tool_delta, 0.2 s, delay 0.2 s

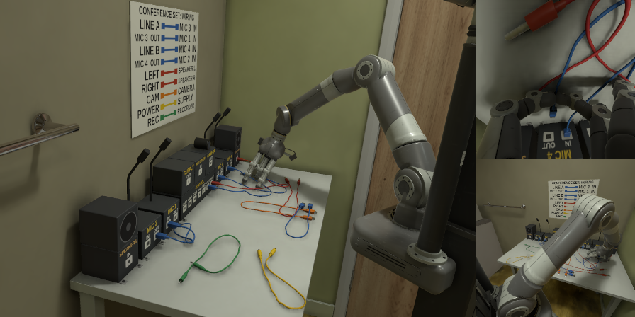R 129 563 1542, -32 95 2, -35 -9 -93, 0, tips 0 -11 158, 30 108 170, 0 8 161, -30 95 176. Camera 574, 2 30 95, 100 -7 0

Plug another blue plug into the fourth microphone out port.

R501499501501500499523t500487500i500518486m500514499r500529481
